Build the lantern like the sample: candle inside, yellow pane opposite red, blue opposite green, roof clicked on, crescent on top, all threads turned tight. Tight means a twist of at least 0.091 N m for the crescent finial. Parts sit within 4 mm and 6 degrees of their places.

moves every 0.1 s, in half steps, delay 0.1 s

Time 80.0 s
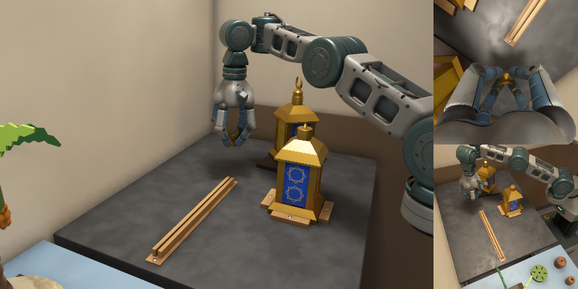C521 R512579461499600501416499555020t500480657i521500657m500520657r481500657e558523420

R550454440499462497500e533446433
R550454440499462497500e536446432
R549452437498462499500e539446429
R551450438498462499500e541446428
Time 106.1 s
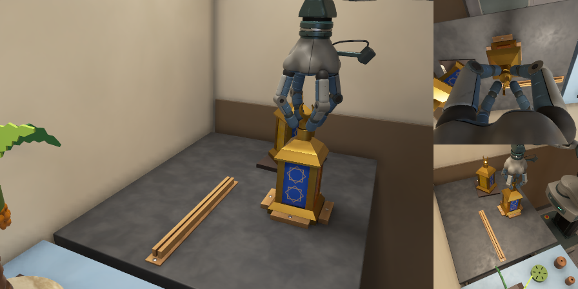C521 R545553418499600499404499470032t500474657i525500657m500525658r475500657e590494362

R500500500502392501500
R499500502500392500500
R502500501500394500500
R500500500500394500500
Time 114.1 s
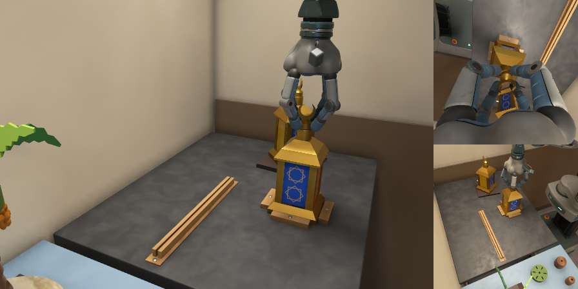C521 R546553417499600500438500578032t500474658i525500658m500526658r475500658e588490359

R500500500500392500500
R502500501500392500500
R499500502502392501500
R499500502502392501500
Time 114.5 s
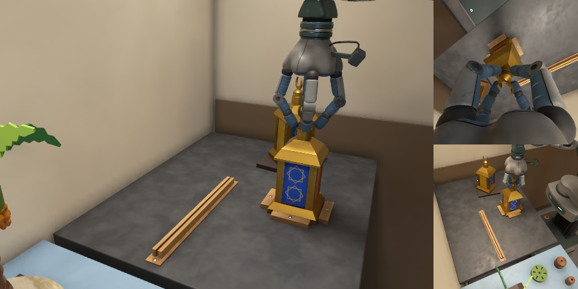C521 R546553417499600499401499510032t500474658i525500658m500526658r475500658e589494361

R500500500500392500500
R500500500500394500500
R500500500499394502500
R502500501499394502500
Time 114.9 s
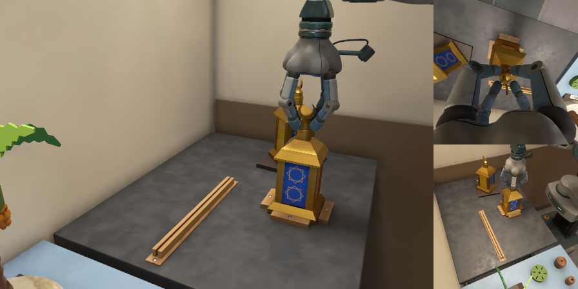C521 R545553418500600500423499436032t500474658i525500658m500526658r475500658e590496364

R500500500500392500500
R500500500502392501500
R500502500499392502500
R500502500499394502500
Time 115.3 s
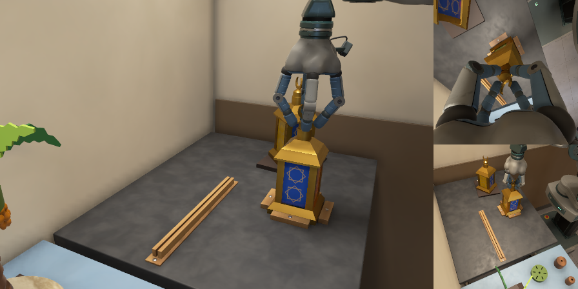C521 R546552417499600500492500400032t500474658i525500658m500526658r475500658e589496368

R500502500500400500500e493500514
R501500498500436500500
hold
hold
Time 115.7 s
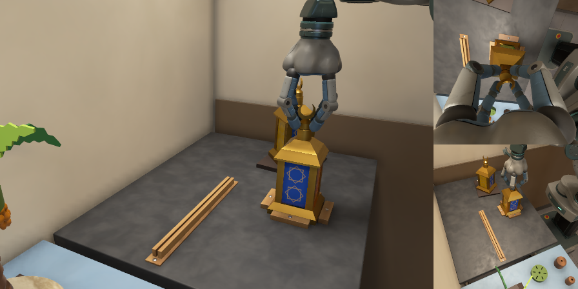C521 R546553417499600500548500412032t500474658i525500658m500526658r475500658e587496371

hold
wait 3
R500502500
hold
hold
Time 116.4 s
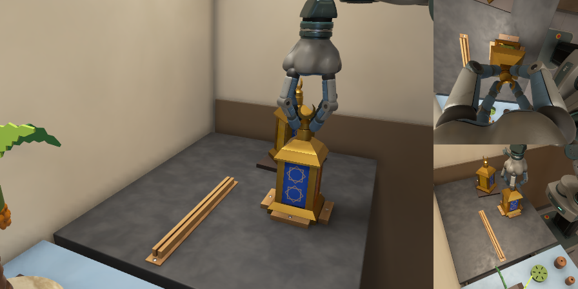C521 R546553417499600499547500412032t500474658i525500658m500526658r475500658e587496371

hold
R501500503500502500500t500505500i495500500m500494500r505500500
R501502503500504500500
R499502502500506500500t500505500i495500500m500494500r505500500
R500500500500510500500t500505500i495500500m500494500r505500500
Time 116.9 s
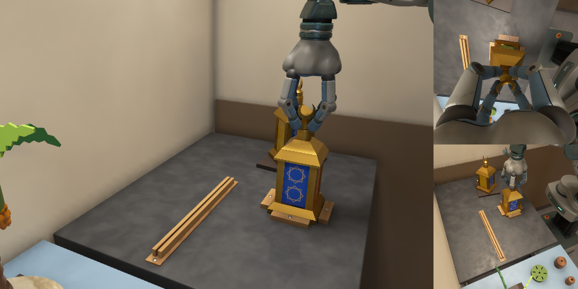C521 R546553418499600499546500411023t500479658i521500658m500521658r479500658e587497372

R500500500500518500500t500505500i499500500m500499500r501500500
R500500500500530500500t500505497i491500496m500491495r508500496
R500500500500560500500t500510494i483500491m500482490r517500491
R500500500500592500500t500514492i477500487m500475486r524500487
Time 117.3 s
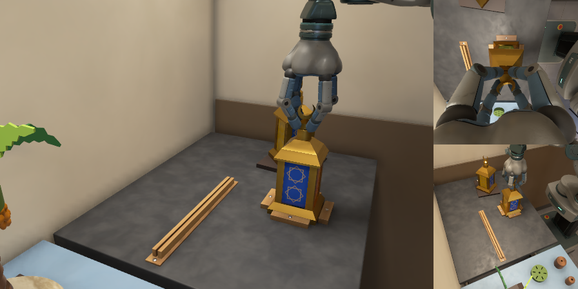C521 R546553418499600499528499404020t500481658i519500658m500520658r480500658e588497371

R500498500500608500500m500477487r522500488
R500498500498610499500
R500498500498610499500
R498498499501610498500
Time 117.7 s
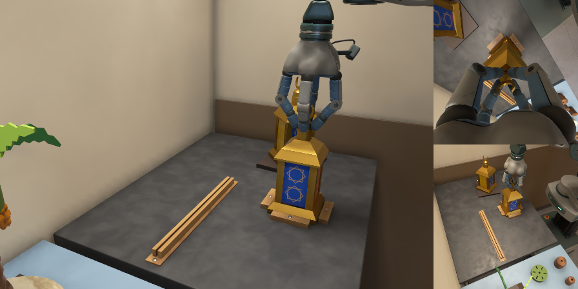C521 R546554418499600499462499407018t500482657i519500657m500519657r481500657e589496367

R498498499501610498500
R500498500500610500500
R500498500500612500500
R498498499499612497500
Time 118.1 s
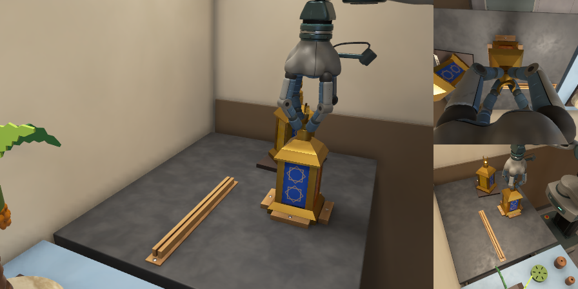C521 R546554418499600499403499474018t500482657i519500657m500519657r481500657e590495363

R498498499499610497500
R500498500500610500500
R500498500500610500500
R499498502498610499500
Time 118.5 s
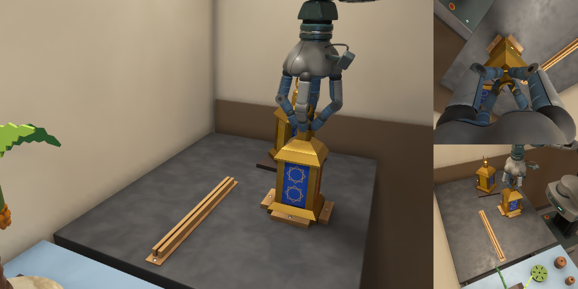C521 R546554418499600500415499553018t500482657i519500657m500519657r481500657e589493360

R499498502498610499500
R500498500500610500500
R500498500500612500500
R500498500498612499500
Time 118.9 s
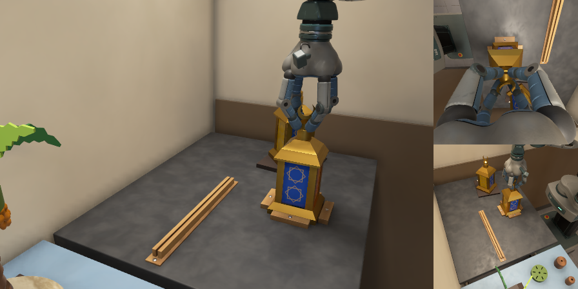C521 R546554418499600500479500598018t500482657i519500657m500519657r481500657e588490359

R500498500498610499500
R500498500498610499500
R500498500500612500500
R500498500500606500500
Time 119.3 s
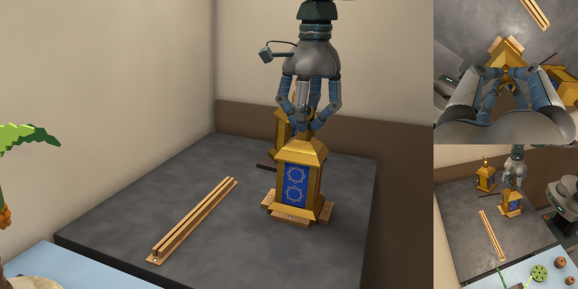C521 R546554418500600499557501582018t500482657i519500657m500519657r481500657e587488359

R500498500499582502500
R500498500499554502500
R500498500500540500500
R500498500500538500500
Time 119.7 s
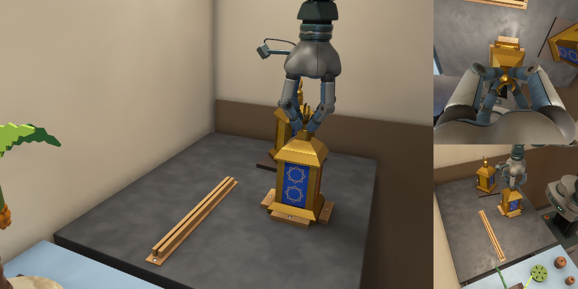C521 R546554418499600500591501541018t500482657i519500657m500519657r481500657e587487359

R500498500498538499500
R500498500500538500500
R500498500500538500500
R500498500499538502500
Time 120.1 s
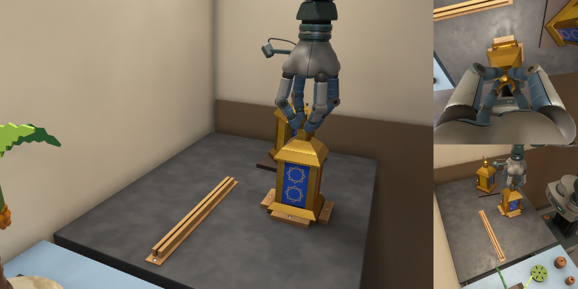C521 R546554418500600500599500514018t500482657i519500657m500519657r481500657e587487359

R500498500499538502500
R500498500500538500500
R500498500500538500500
R500498500500538500500
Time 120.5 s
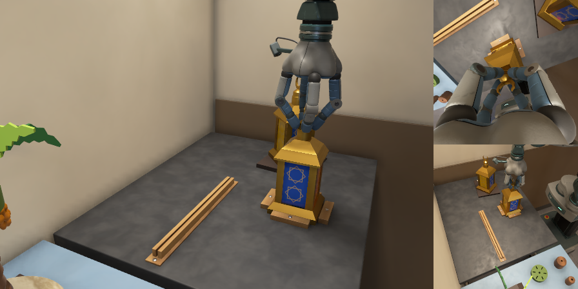C521 R546554418499600500599501487018t500482657i519500657m500519657r481500657e587487358

R500500500500498500500
R498500499500482500500
hold
hold
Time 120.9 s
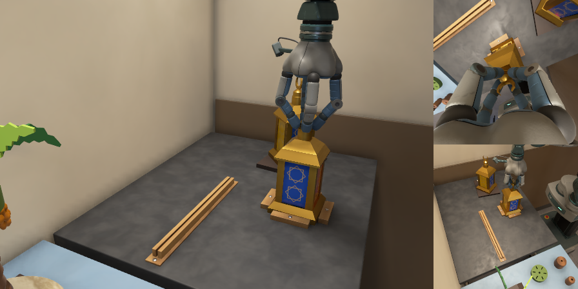C521 R546554418499600500599501485018t500482657i519500657m500519657r481500657e587486358

hold
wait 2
Re498492499
hold
hold
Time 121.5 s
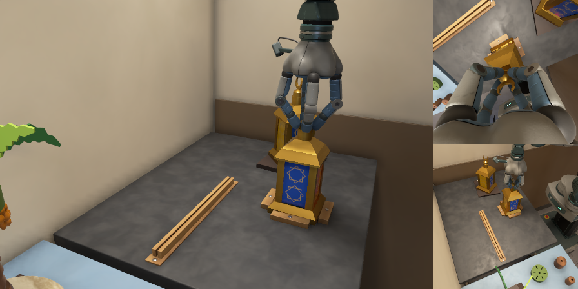C521 R546554418499600500599501484018t500482657i519500657m500519657r481500657e587486358

Re504486506
hold
Re514490509
hold
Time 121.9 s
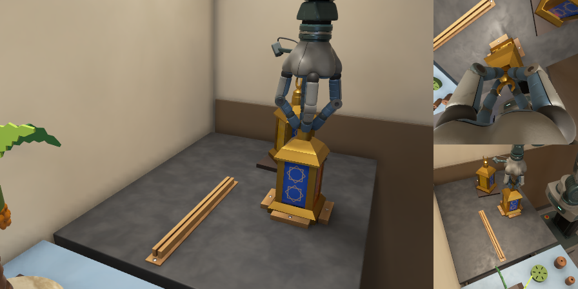C521 R546554418500600500599500484018t500482657i518500657m500519657r481500657e587483359

Re516498514
Re519498518
Ri478501488r521501488e521500518
Ri478501488r521501488e521500518
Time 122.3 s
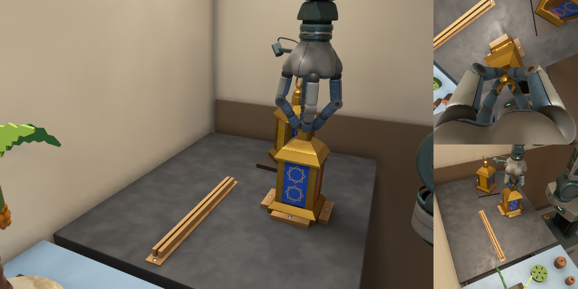C521 R546554418500600500599500485018t500482657i519500657m500519657r481500657e591483361

Ri478501488r521501488e522502521
Rt500512493i478501487r521501488e523502523
Ri478501487r521501488e525502526
Ri478501488r521501488e526502529
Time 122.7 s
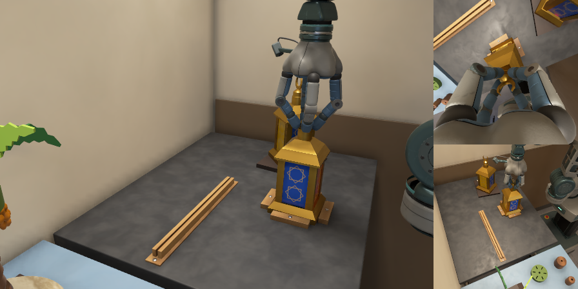C521 R546554418500600500599500485018t500482657i519500657m500519657r481500657e596483366

Rt500512494i478501487r521501488e528504529
Ri478501487r521501488e529504532
Ri478501487r521501488e528502534
Ri478501487r521501488e527502538
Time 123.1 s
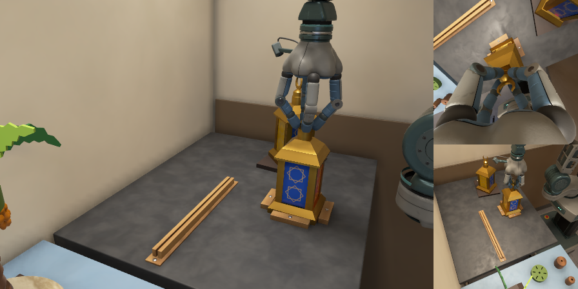C521 R546554418500600500599500485018t500482656i519500657m500519657r482500657e601484372

Ri478502487r521502488e527502538
Ri479501488m501478488r520501489e526500539
Rt500506497i490501495m500489495r510501495
Rt500499500i501500500m500501500r499500500e508500514
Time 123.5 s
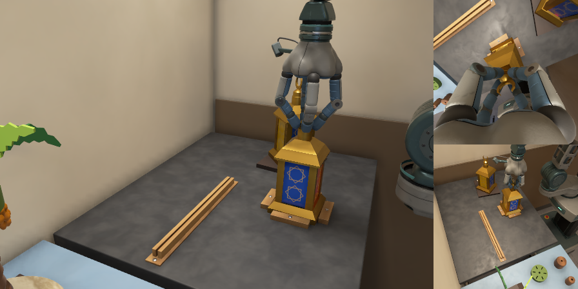C521 R546554418500600500599500485018t500482656i519500657m500519657r481500657e607484380

Rt500498500i502500500m500502500r498500500
Rt500496500i504500500m500504500r496500500
Rt500488500i512500499m500512499r488500499
Rt500476501i524500500m500526499r476500500
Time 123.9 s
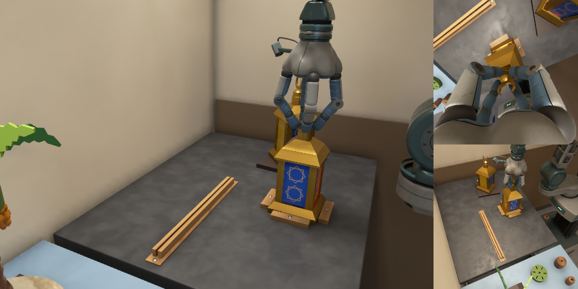C521 R546554418499600500599501485026t500478657i523500657m500523658r478500657e608484382

Rt500480500i520500500m500521499r480500500
Rt500489500m500512500
Rt500497500m500503500r495500500
hold
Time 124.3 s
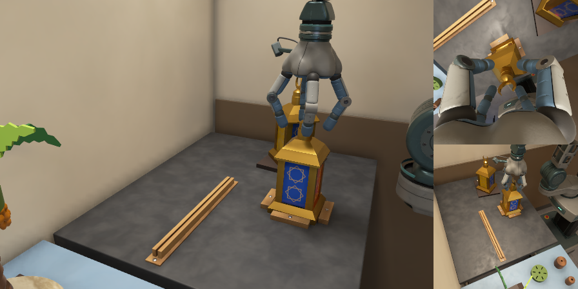C521 R546554418499600500599501485069t500456657i544500657m500545657r457500657e608484382

hold
hold
R500490500
R500474500
R500456500
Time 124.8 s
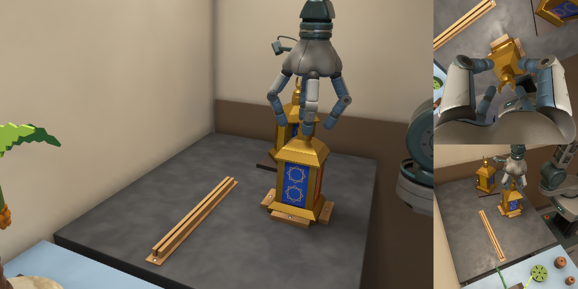C521 R546552418499600500599501485070t500456657i545500657m500545657r456500657e608484381

R500442500501500503500
R503442497508500507500
R507454494513500511500e522508468
R509464488516500514500e522512453
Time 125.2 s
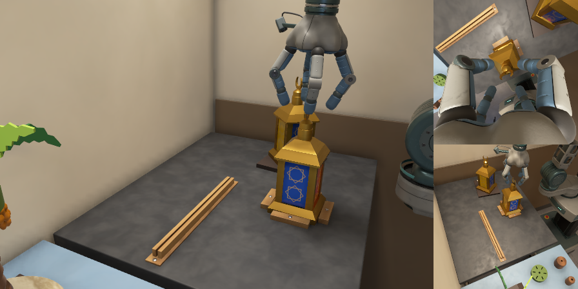C521 R546541418495600503599505484070t500456657i545500657m500545657r456500657e610484379

R516470487519500518500e523516432
R525470477524500522500e537526411
R533470469529500526500e554536405
R537474464531500526500e564546406
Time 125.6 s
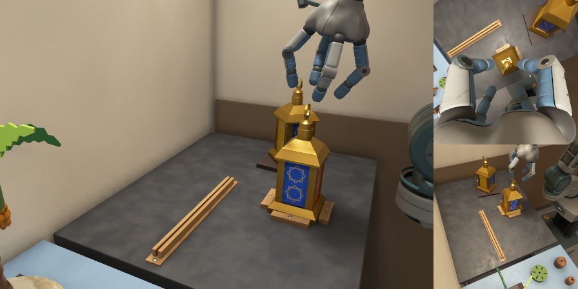C521 R549533414480596518597522487070t500456657i545500657m500545657r456500657e617488367

R537478463529500526500
R540478461529502526500
R539478463529502526500
R537480463527500525500
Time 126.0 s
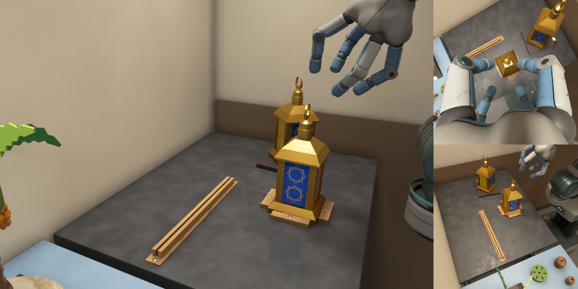C521 R557528406462584537590544493070t500456657i545500657m500545657r456500657e632500349

R528484470520500520500
R514492486511500510500
R503498497
hold
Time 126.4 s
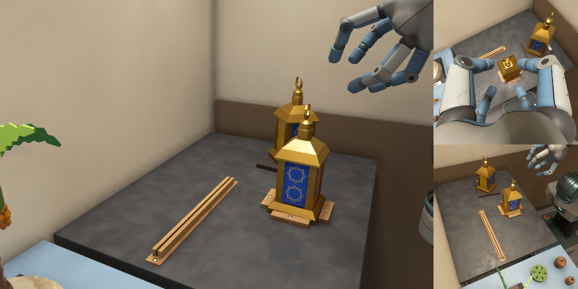C521 R561525401452574547584555500070t500456657i545500657m500545657r456500657e642511339

hold
hold
hold
hold
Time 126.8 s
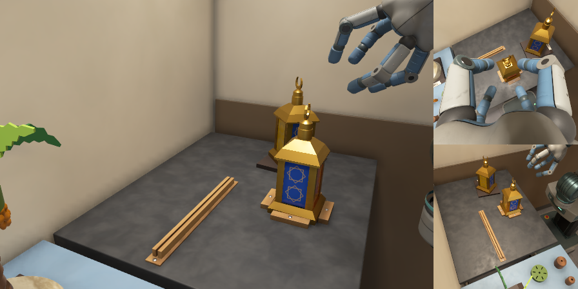C521 R561525402452574547584554500070t500456657i545500657m500545657r456500657e642510338

hold
hold
hold
hold
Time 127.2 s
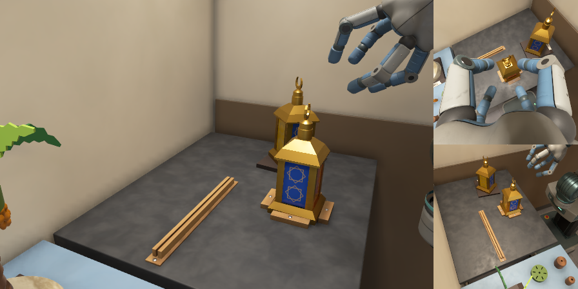C521 R561525401452574547584554500070t500456657i545500657m500545657r456500657e642510339

done
